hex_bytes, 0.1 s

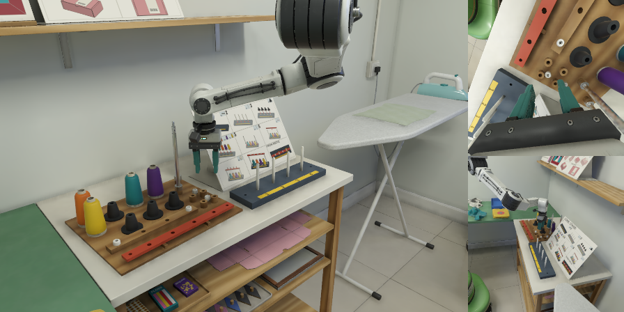R -94 467 1057, 1 100 0, -100 1 6, 46. Base. Camera 1396, -1 38 93, 100 2 0

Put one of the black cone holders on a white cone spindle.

8798F7856800800800833800800800
